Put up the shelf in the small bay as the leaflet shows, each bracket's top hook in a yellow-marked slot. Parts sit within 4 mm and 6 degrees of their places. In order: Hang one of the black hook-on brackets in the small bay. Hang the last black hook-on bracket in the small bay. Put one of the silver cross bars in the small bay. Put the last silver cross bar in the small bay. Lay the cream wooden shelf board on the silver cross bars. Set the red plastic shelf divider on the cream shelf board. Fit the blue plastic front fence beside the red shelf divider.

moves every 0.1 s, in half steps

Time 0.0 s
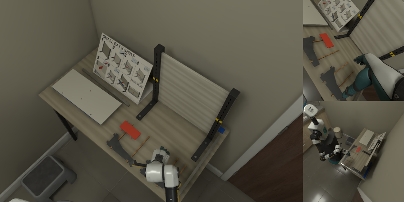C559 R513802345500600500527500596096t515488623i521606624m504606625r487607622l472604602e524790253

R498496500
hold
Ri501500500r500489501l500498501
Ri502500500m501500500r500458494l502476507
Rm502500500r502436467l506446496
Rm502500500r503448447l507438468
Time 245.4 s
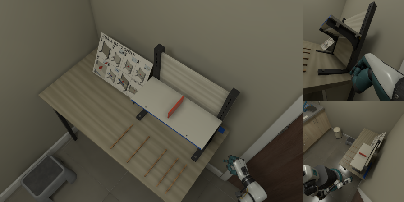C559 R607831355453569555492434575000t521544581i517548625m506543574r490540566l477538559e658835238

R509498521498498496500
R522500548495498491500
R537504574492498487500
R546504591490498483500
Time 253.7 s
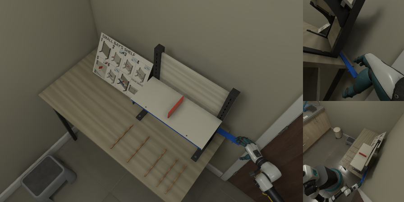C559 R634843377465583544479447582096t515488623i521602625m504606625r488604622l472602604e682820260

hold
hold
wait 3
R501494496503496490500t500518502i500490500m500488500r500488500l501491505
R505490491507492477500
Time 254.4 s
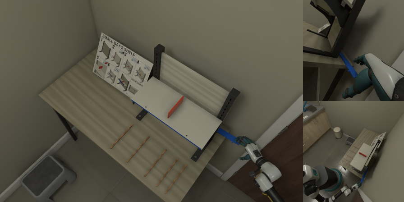C559 R635843377467583545477447582096t515491623i521601626m504604626r487604622l472603603e682820260

R508488487512488464500t500516501i500490500m500489500r500488500
R510486483515484456500t500511500i500491500m500489500r500488500l500491504
R512486480516482450500t500512500i500489500m500489500r500488500l500489503
R512484480518482447500t500513500m500489500r500488500l500489502
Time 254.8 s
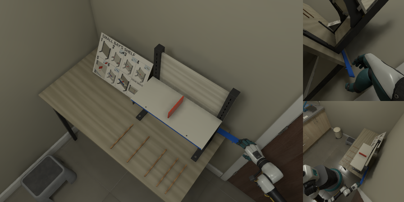C559 R638841375486585550455450574061t515511625i521586626m504588626r488587622l472590609e686817259

R514486480516482448500t500511500i500491500m500488500r500488500l500487500
R514486482516480448500t500507500i500489500m500488500r500488500l500489500
R512486482516480448500t500502500i500495500m500494500r500495500l500496500
R512488482516480450500t500502500i500494500m500494500r500496500l500496500
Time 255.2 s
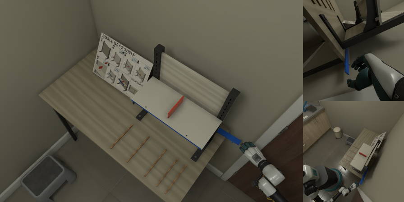C559 R642838371510580559429464561038t515521625i521574626m504574626r488574622l473576609e690813258

R512488482516482452500t501503499i500497499m500498499
R512490482514484454500t500499500i500498500
R508492487511486460500t500501500i500499500m500499500
R505494491506490471500
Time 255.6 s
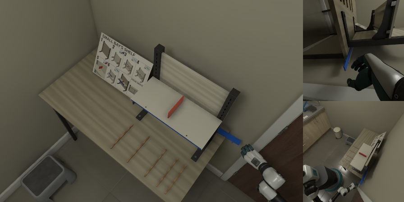C559 R645836369526568569414484549035t515522624i521572626m504572625r488572622l472574609e692811256

R501494496504494485500t500501500
R500496496501498494500
hold
hold
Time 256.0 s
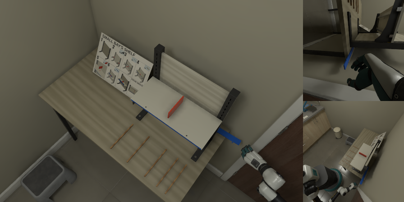C559 R645836368529565570412489546033t515523624i521571626m504571626r488572622l472574609e693811256

hold
B498503503
B492510510
B483521520
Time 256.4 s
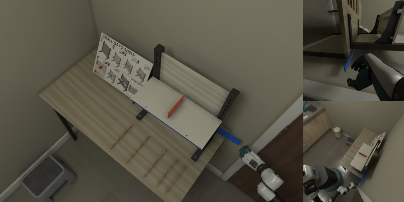C559 R641837367528565570411489545033t515523624i521571626m504571626r488572622l472574609e691811255

B474531530
R493490491 B468538537
B466540540
B466540540
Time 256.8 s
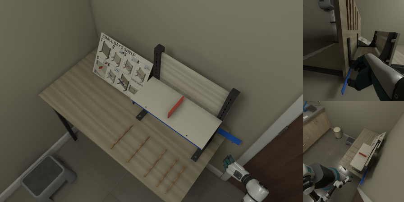C559 R618835353521565573407489536033t515523624i521571626m504571626r488572622l472574609e678811248

B469536537
B476529529
B484520520
B493509509
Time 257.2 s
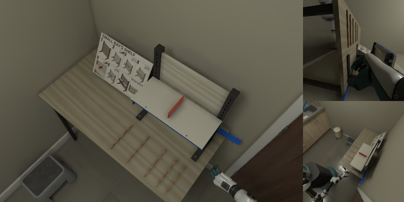C559 R597835340514565575405489528033t515523624i521571626m504571626r488572622l472574609e667811240

hold
hold
hold
hold
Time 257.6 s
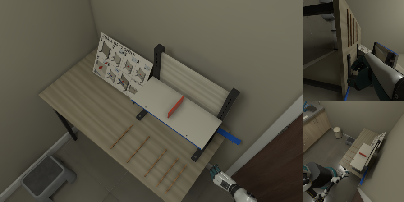C559 R598836341514565574405489528033t515523624i521571626m504571626r488572622l472574609e667811241

hold
hold
hold
hold
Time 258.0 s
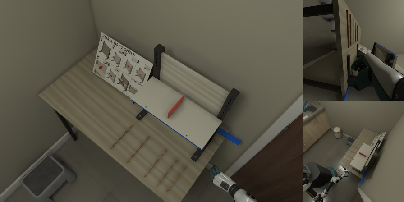C559 R597836341514565575405489528033t515523624i521571626m504571626r488572622l472574609e666811240

R505508507505492491500
R510518517512484482500
R517528526517478472500
R520532534522476463500
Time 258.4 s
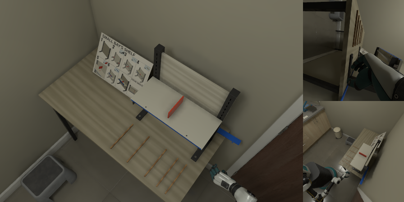C559 R600840345514557581401501516033t515523624i521571626m504571626r488572622l472574609e666812240

R525534535523476455500
R529532535520478451500
R532526532517482445500
R536522530515486444500
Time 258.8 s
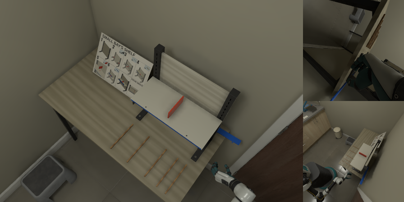C559 R606846352519540590406534505033t515523624i521571626m504571626r488572622l472574609e661816241

R535518526511490442500
R535512526509494440500
R535510526507496441500
R536510528505496441500
